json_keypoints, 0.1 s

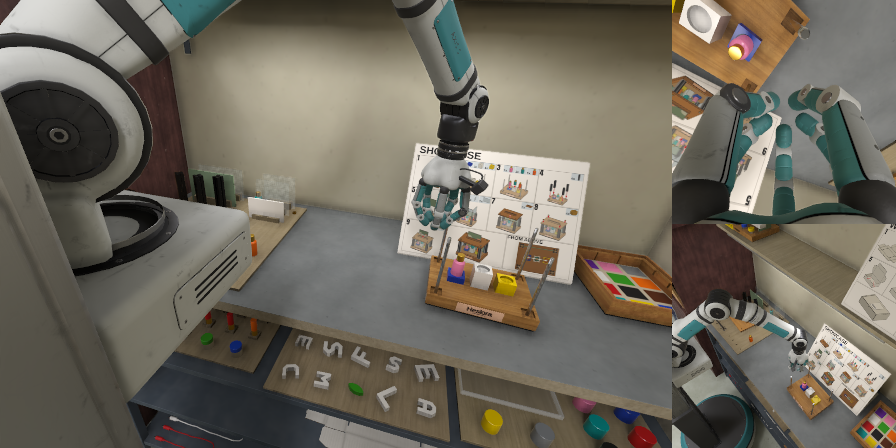R 542 -361 176, -1 1 -100, 35 93 1, 25, tips 0 -21 146, 20 -6 146, 12 17 146, -12 16 146, -20 -6 147. Base. Camera -138 -282 486, 87 20 -46, 25 -97 6
{"arm": {"points": [543.0, -362.8, 296.2, 534.3, -382.3, 176.0, 550.3, -340.1, 176.5], "thumb": [0.0, -20.6, 146.5], "index": [19.8, -6.5, 146.4], "middle": [12.1, 16.7, 146.5], "ring": [-12.2, 16.4, 146.4], "little": [-19.7, -6.4, 146.5]}, "base": [0.0, 0.0, 0.000]}

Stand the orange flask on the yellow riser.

{"arm": {"points": [543.4, -302.9, 301.3, 534.2, -322.2, 181.0, 551.0, -280.2, 181.5], "thumb": [0.0, -21.0, 146.3], "index": [20.3, -6.6, 146.8], "middle": [12.1, 17.1, 146.6], "ring": [-12.2, 16.2, 146.4], "little": [-19.5, -6.5, 146.5]}}
